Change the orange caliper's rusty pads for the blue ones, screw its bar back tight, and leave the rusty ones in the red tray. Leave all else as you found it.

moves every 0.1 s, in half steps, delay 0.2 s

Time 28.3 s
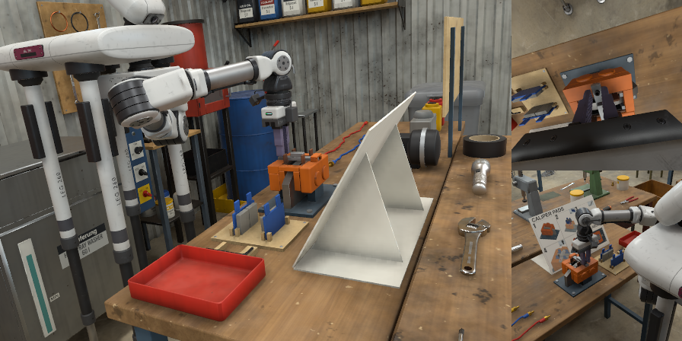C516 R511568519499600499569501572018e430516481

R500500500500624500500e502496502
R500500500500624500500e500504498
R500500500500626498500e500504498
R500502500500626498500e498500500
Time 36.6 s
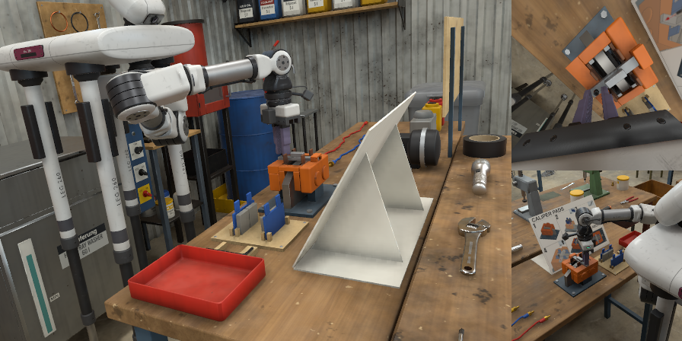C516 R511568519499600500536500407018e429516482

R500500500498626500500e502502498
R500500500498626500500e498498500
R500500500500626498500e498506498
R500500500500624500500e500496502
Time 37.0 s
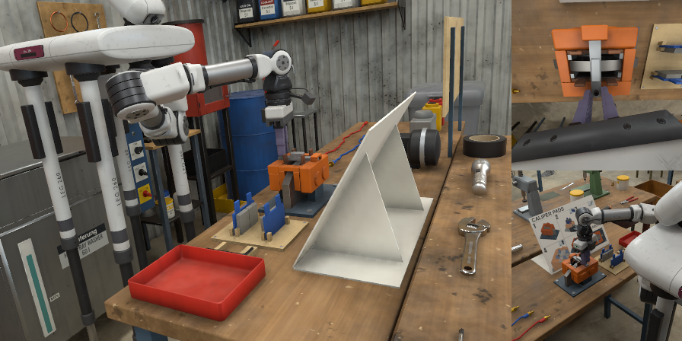C516 R511568519499600500450499414018e430516481

R500500500500624500500e500500500
R500500500500626500500e502502500
R500500500500626498500e498500500
R500500500500626500500
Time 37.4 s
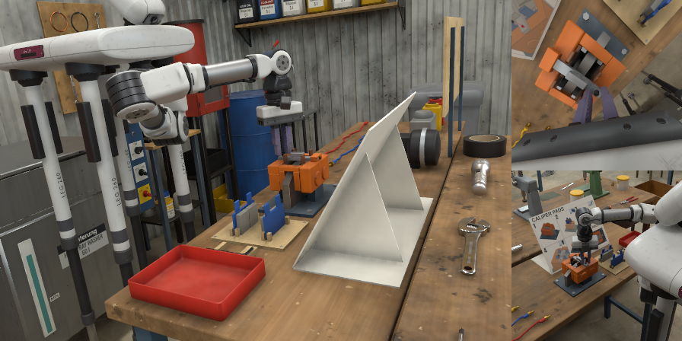C516 R511568519499600500400499496018e430516481

R500500500500622500500e493464516
R500500500500586500500e495482508
R500500500500538500500
hold
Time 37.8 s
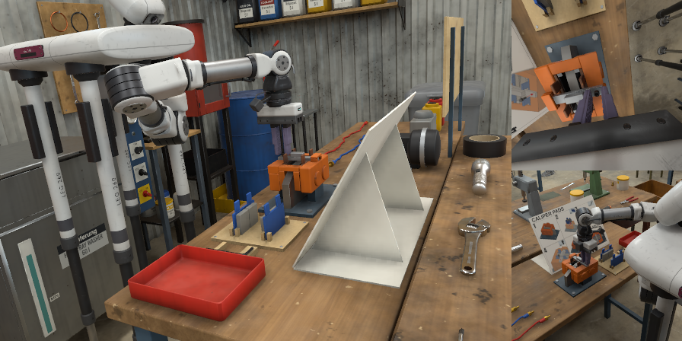C516 R511568519499600500424500565018e428511483

R500500500
R500500500500498500483
hold
hold
hold
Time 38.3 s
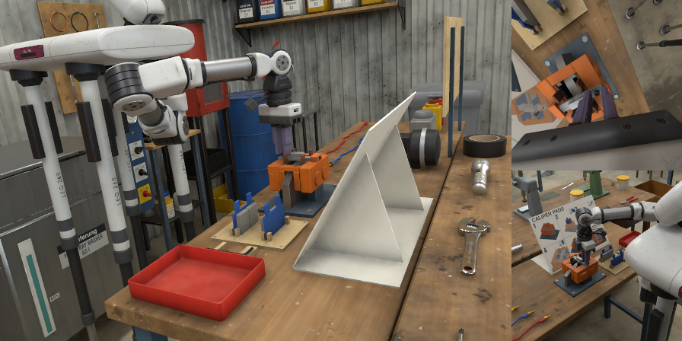C516 R511568519499600500430499571018e429511483

hold
hold
R500500500500498500500
R500500500500460500500
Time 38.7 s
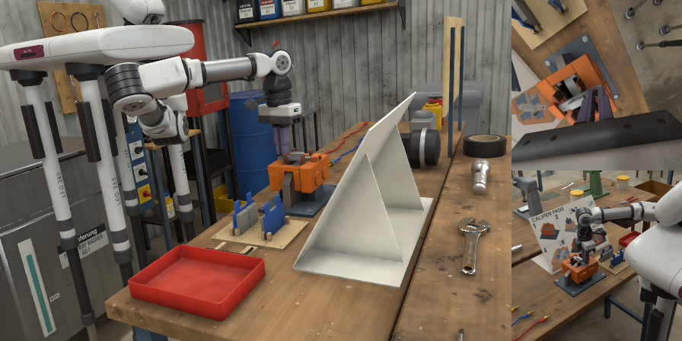C516 R511568519499600500429499571008e429511483

R500500498500412500500
R500500498500382500500e514556479
R500500498500376500500
R500500500500376500500
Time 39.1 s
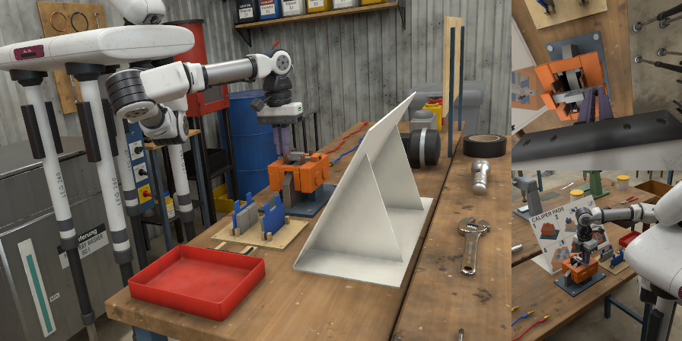C516 R511568520499600500404499527008e430518481

R500500500500376500500e507524492
R498500500500374500500e504516496
R498500498500374502500e500498500
R498500498500374502500e500498500
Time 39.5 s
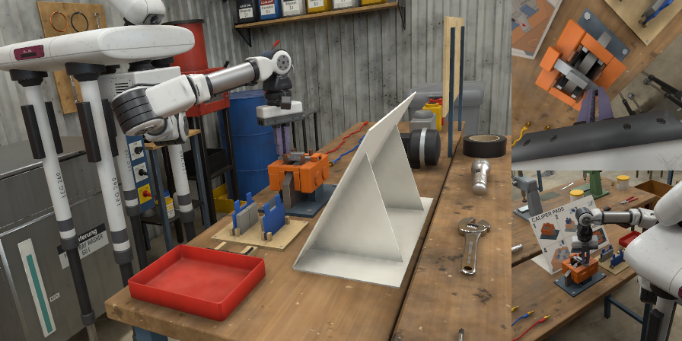C516 R511568520500600500418500442008e432525479

R498500498500374500500e496494502
R498500498500374500500e500502500
R498500498500374502500e498498500
R498500498500374502500e502506498
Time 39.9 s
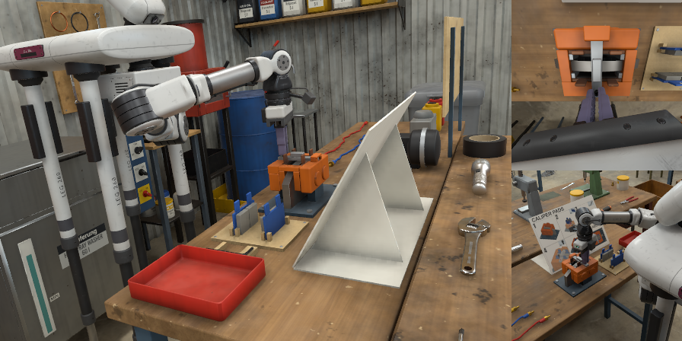C516 R511568520500600500494500400008e432525479

R498500498500376500500e502498502
R498500498498376500500e496492502
R498500498498374500500e498494502
R498500496500374502500e500500500
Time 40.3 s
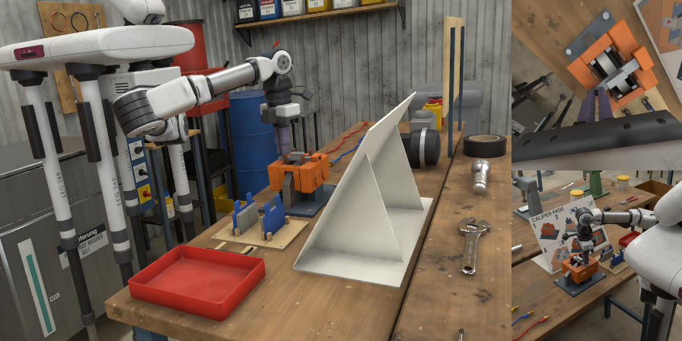C516 R511568520500600500574500433008e432525479

R498500496500374502500e502502500
R498500496498374502500e498490502
R498500496498374500500e500500500
R498500496498376500500e498494502
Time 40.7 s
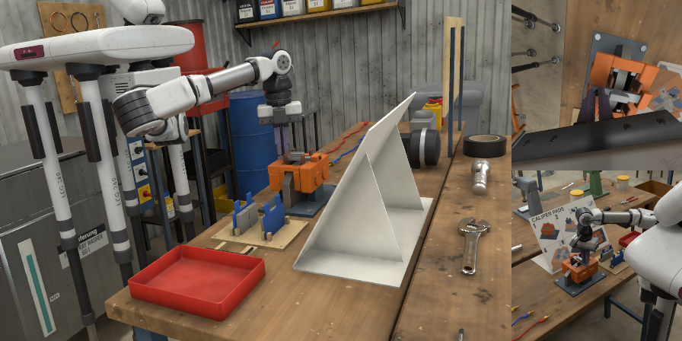C516 R511568520499600500599501516008e432525479

R498500496500376502500e502502500
R500500496500374502500e502494502
R500500496498374500500e502506498
R500500498498374500500
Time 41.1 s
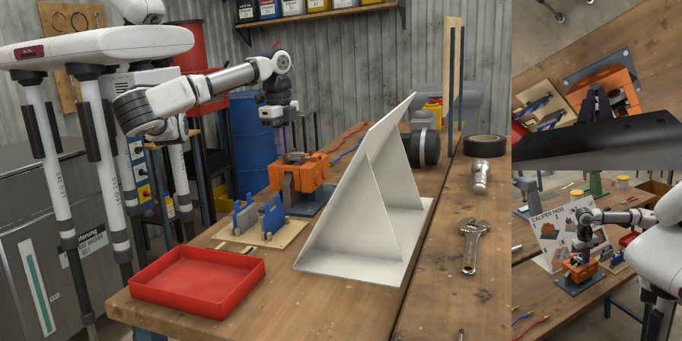C516 R511568520499600501549500587008e432525479

R500500498500378500500
R500500498500414500500
R500500498500462500500
hold
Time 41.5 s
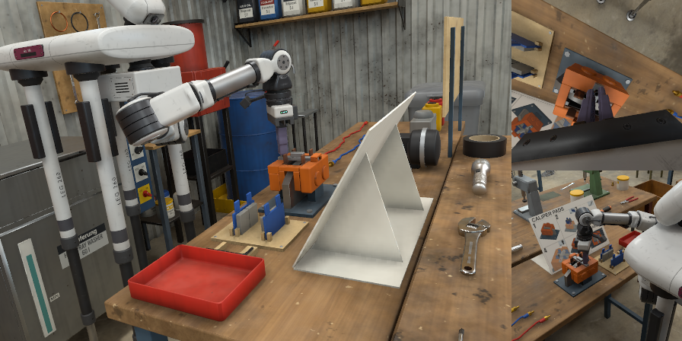C516 R511568520499600500472500596008e435532477

hold
R500500498498502500510
hold
hold
hold
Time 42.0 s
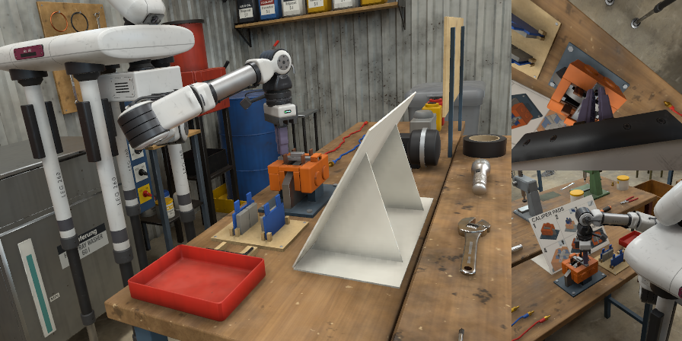C516 R511568520499600500468500595008e435532477

R500502500500504500500
R500500500500540500500
R500500500500588500500e485464507
R500500500500618500500
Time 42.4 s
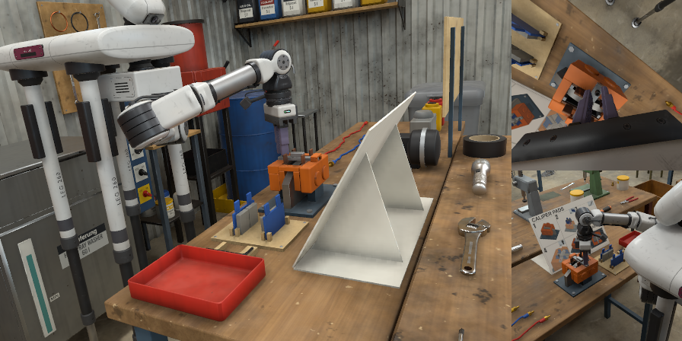C516 R511568519499600500478500598018e434531477

R500500500500624500500
R500500500500624498500e481446517
R500498502500626498500
R500498502500626498500e489470509
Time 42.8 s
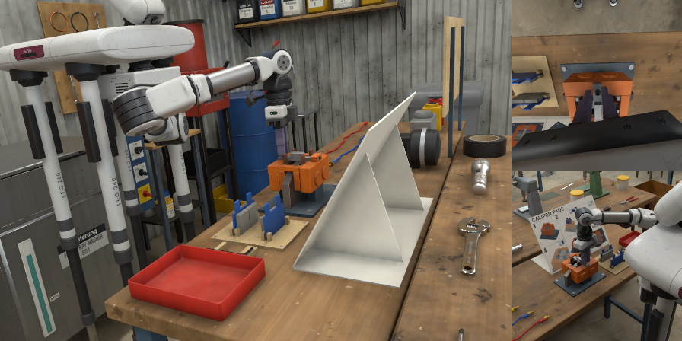C516 R511568519499600500550501586018e431520480

R500500500500626498500e498486506
R500502500500624500500e502500500
R500500500500624500500e500502500
R500498500500626498500e500502500
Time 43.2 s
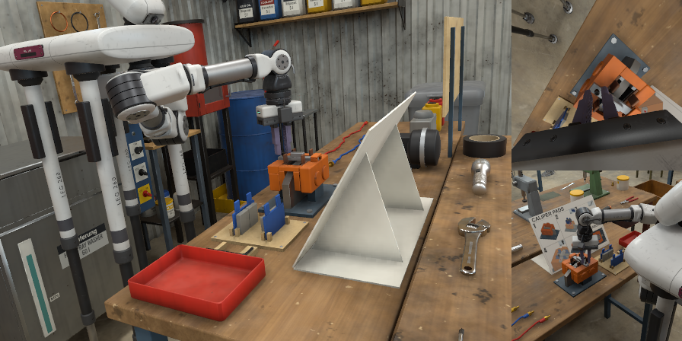C516 R511568519499600499599501514018e430516482

R500500500500626498500e500504498
R500500500500626500500e500496500
R500500500500626500500e500504498
R500500500500626500500e498498502
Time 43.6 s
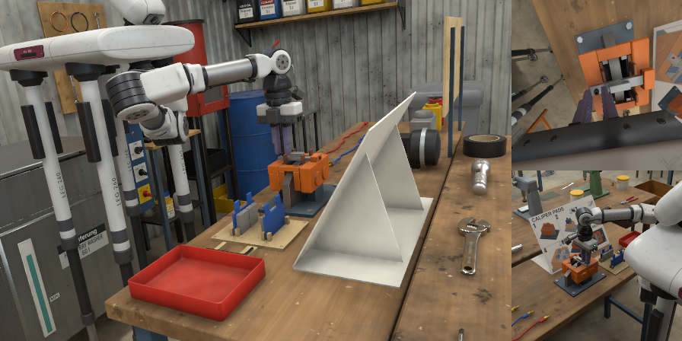C516 R511568519499600500574500432018e430516481

R500500500500624498500e500502500
R500500500500624500500e500500500
R500500500500626500500e500498500
R500500500500626500500e504502500
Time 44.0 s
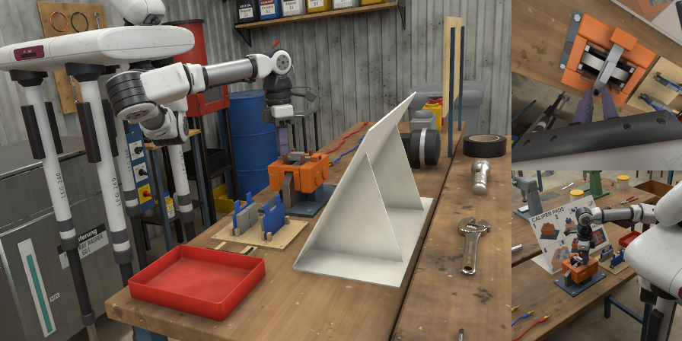C516 R511568519499600500482500402018e430516481

R500500500498626500500e500494502
R500502500500626500500e500502500
R500500500500626500500e500500500
R500500500500626498500e500502500
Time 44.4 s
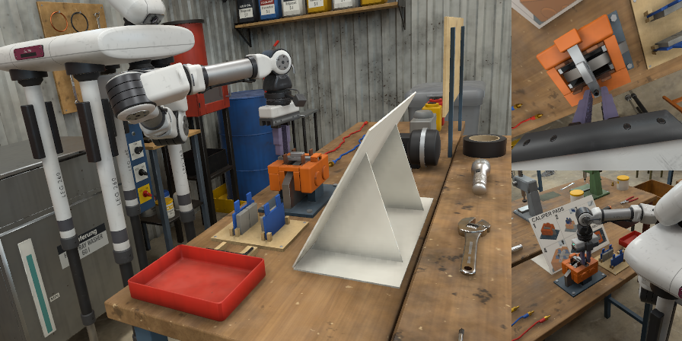C516 R511568519499600500418499443018e430516482

R500500500498624500500e498492502
R500500500500624500500e498494502
R500500500500622500500
R500500500500586500500e493474512
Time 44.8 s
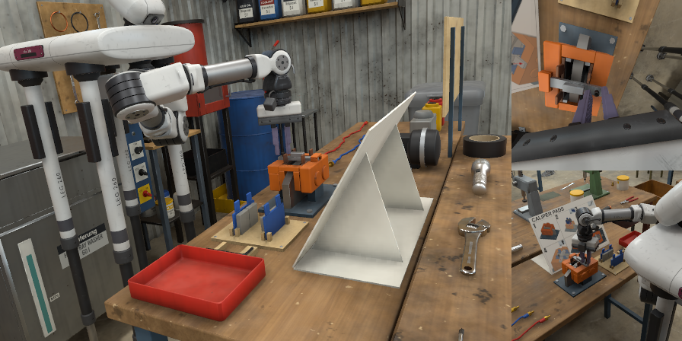C516 R511568519499600499404499528018e429515482

R500498500500538500500
R500500500500508500500
hold
R500500500500500500482
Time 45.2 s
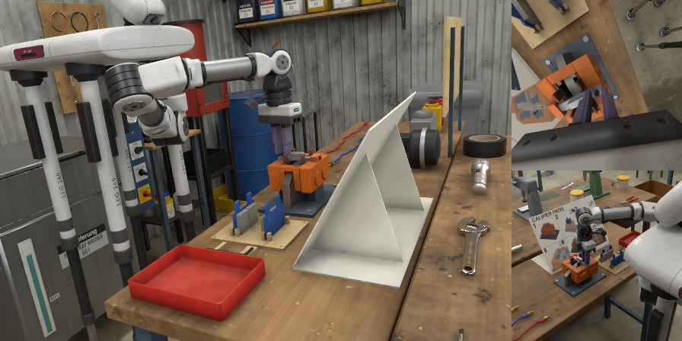C516 R511568519499600500429499570018e429511483

hold
hold
hold
hold
hold
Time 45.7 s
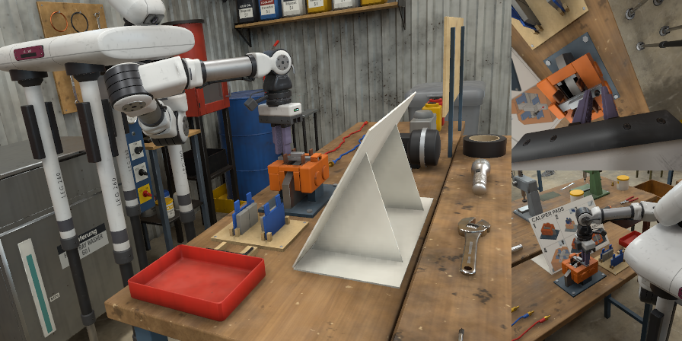C516 R511568519499600500429499570010e429511483

R500500500500496500500
R500500500500460500500
R500500500500414500500
R500500500500386500500
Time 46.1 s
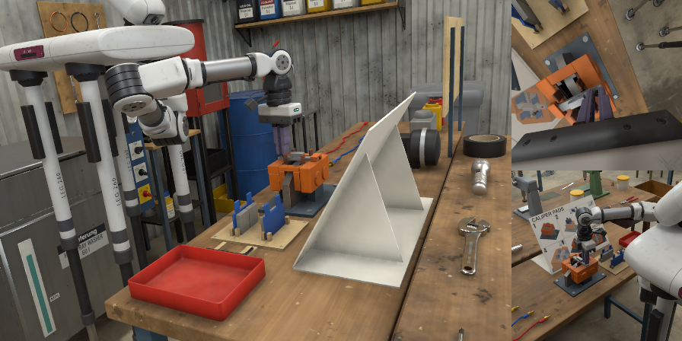C516 R511568519499600500422499563009e429513483

R500500500500380500500e516558479
R500500500500378500500
R500500500500378500500e509530491
R498500500500378500500e502514496
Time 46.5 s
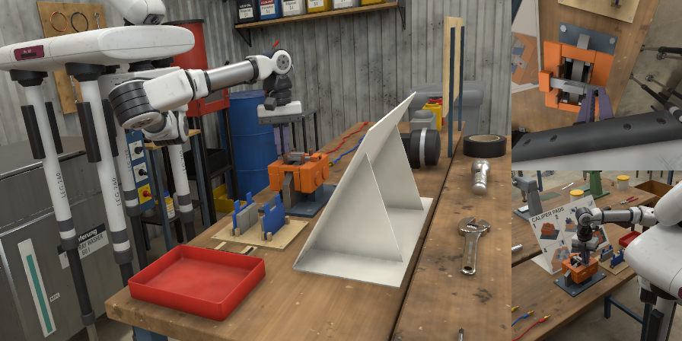C516 R511568519499600500401499485009e432523479

R498500500500378502500e498492502
R498500500500378502500e500500500
R498500500500378502500e498492502
R498500498500378502500
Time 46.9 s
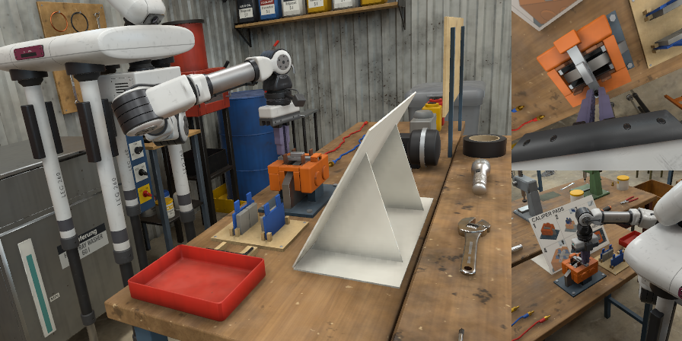C516 R511568520500600500448499415009e432524479

R498500498500378502500e498498500
R498500498500378502500e498504498
R498500498500378500500e496494502
R498500498500378500500e496500500
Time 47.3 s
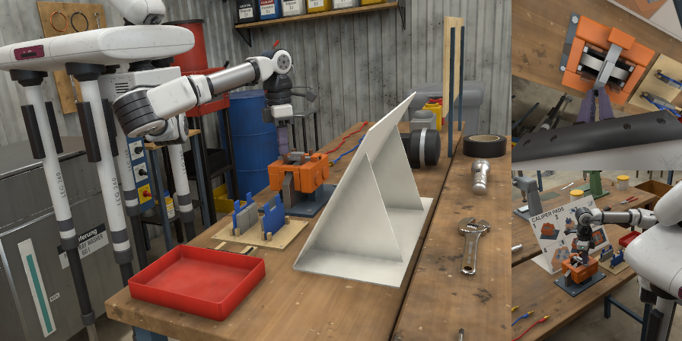C516 R511568520499600500532500405009e433525479

R498500498500378502500e496490502
R498500498498378502500e500498500
R498500498498380502500e500492502
R498498498500416500500
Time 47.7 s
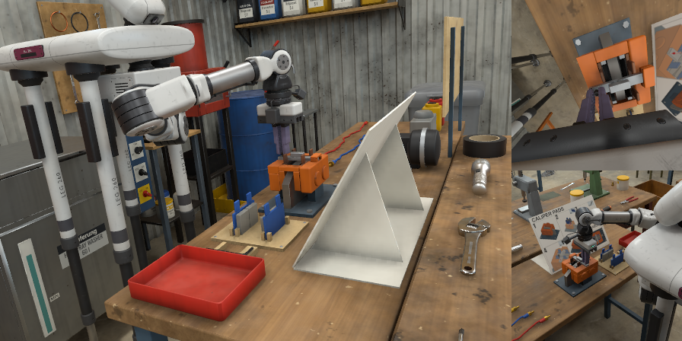C516 R511568520499600500593501463009e432524479

R498494498500464500500
R496494498
R492496499
R492498505
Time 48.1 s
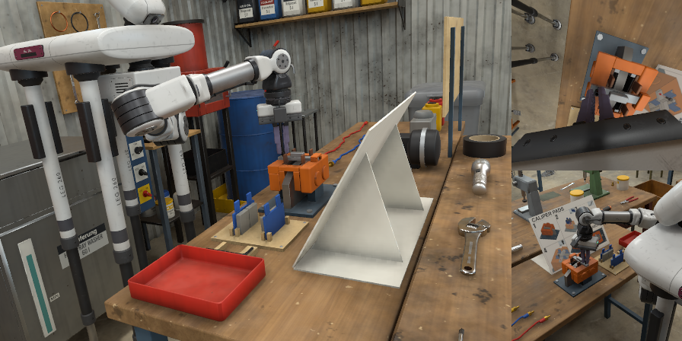C516 R511567519500600500600500500009e432524479

R491500507
R494502504
R496504502
hold
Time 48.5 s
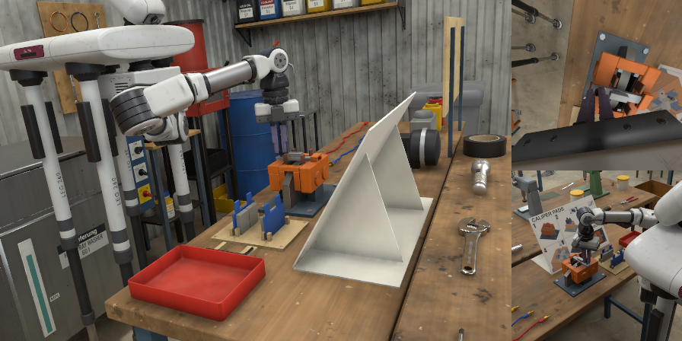C516 R509567520500600500600500500009e431524479

hold
hold
R500500500500500500515
hold
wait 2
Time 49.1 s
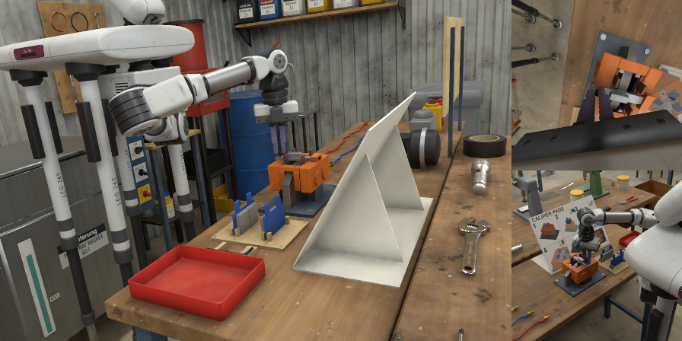C516 R509567521500600500600500499009e431525479

hold
hold
R502494498500504500500
R506482498502514498500
R510476497505534492500
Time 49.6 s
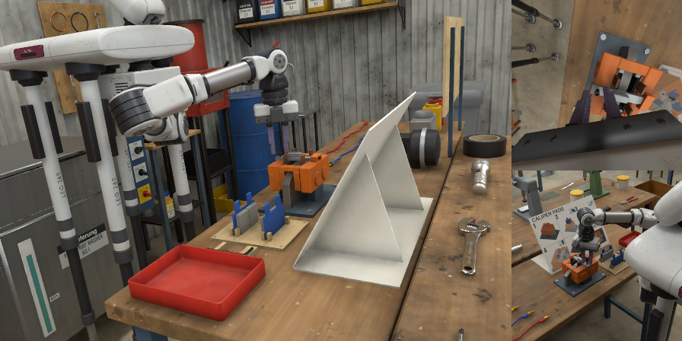C516 R509567520499600500600501499024e431524479

R512484497507562484500
R514492495511586481500e457476509
R519496493512598479500e455476509
R521498491512600477500e457476511
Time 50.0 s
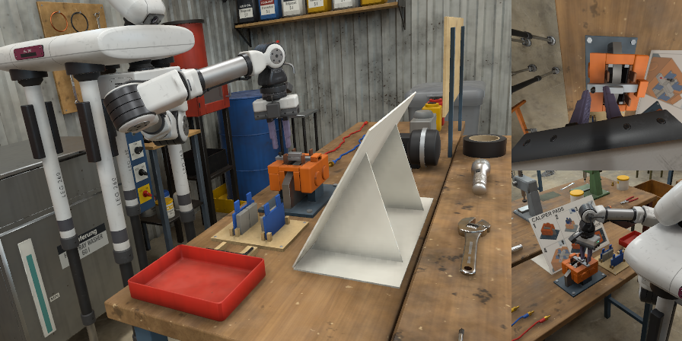C516 R511563520509600503591493459024e426521480

R521498490512600477500
R521498488514602477500e476494504
R519496487514602477500e486502501
R517498487514602477500e498512496
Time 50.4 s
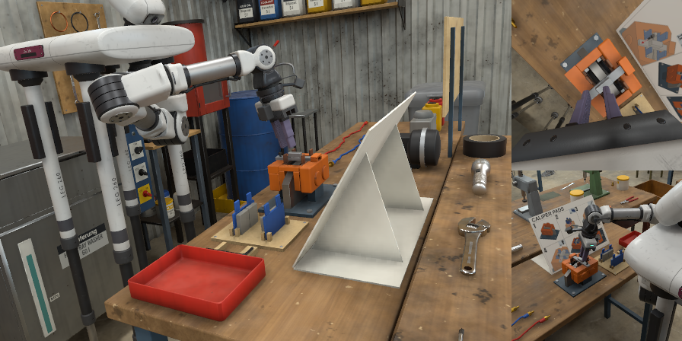C516 R516563518525597498540488409024e419516482

R515500487512600477500e502498500
R513502491510590479500e508490503
R511504491507570484500e516506495
R509512493507546490500e519514493
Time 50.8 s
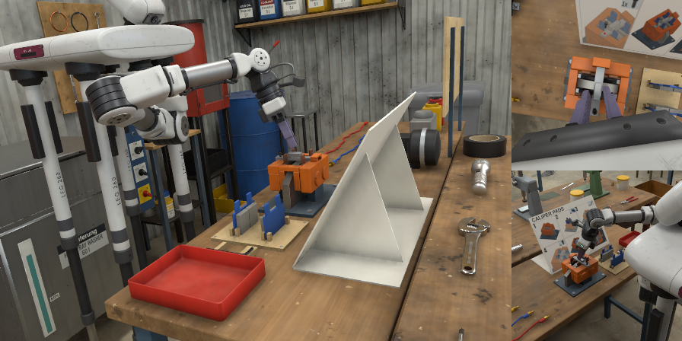C516 R519563515535592485471495404024e419516482

R506528494504522494500e511518493
R502532496500508498500
R502520500
hold
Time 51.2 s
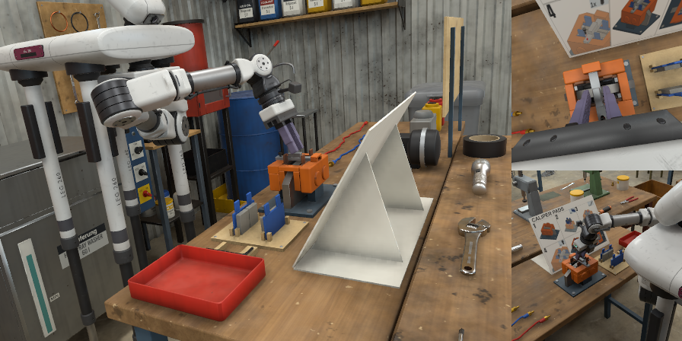C516 R520567514535591480451500413024e422519480

R500500500
hold
R500500500500500500476
hold
